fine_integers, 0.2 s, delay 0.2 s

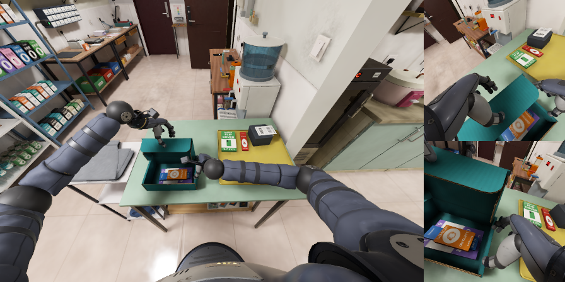R 490 12 888, 5 38 -92, 98 -21 -3, 68, tips 15 4 124, 24 88 125, 6 88 125, -10 41 66, -21 39 59. L 570 124 1030, -21 -23 -95, -92 38 11, 53, tips 15 -12 124, 24 -80 125, 6 -81 126, -10 -40 66, -21 -39 59. Base. Head -8 48. Camera 125 -13 1488, 66 -9 -74, -13 -99 0
49013,1243,88809,-22169,-17801,-4086,6848,1518,436,12430,2384,8783,12537,632,8786,12542,-983,4056,6636,-2147,3889,5933,56957,12425,102994,15988,-23419,1027,5322,1488,-1229,12412,2357,-8019,12515,617,-8084,12568,-1033,-4039,6638,-2137,-3889,5944,0,0,0,-1324,8385

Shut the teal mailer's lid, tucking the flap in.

48961,1430,87686,-22290,-17820,-4028,6667,1508,637,12429,2363,8787,12544,627,8767,12536,-984,4056,6649,-2150,3891,5972,53366,13118,100754,16493,-24896,3188,5179,1482,-1353,12448,2400,-7939,12540,615,-8080,12572,-1046,-4062,6643,-2100,-3895,5921,0,0,6,-1307,8383
